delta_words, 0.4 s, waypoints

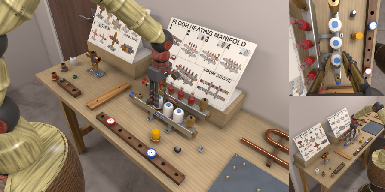R 61 631 720, 0 100 0, -69 0 -73, 41. Base. Camera 760, 0 65 76, 100 0 0

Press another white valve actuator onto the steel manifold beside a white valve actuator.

R left 1 down 18 tipaway 0 close 9 B500500500
